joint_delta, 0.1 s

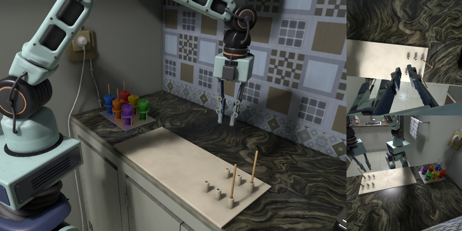R joints 66 33 17 80 -9 69 -49, 350 -451 223, 0 1 -100, 1 -100 -1, 23. Torso joints 390. Base. Camera -378 -642 560, 81 41 -42, 46 -89 2

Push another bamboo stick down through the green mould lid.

R521554486423493519459500 B500500500
